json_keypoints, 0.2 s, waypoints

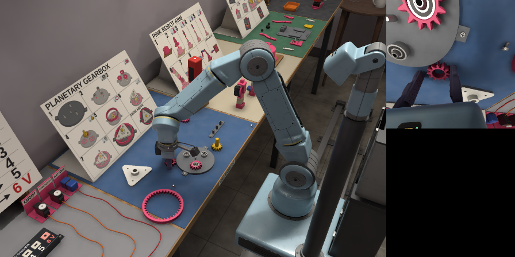R 454 183 14, 0 1 -100, -44 90 1, 54. Base. Camera -79 922 900, 40 -67 -62, -87 -50 -1
{"arm": {"points": [453.8, 181.8, 134.4, 470.3, 149.5, 14.2, 437.7, 215.7, 14.7]}, "base": [0.0, 0.0, 0.000]}

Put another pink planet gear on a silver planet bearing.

{"arm": {"points": [453.8, 181.6, 135.0, 461.1, 168.2, 14.9, 447.0, 196.7, 15.1]}, "base": [0.0, -0.6, 0.000]}
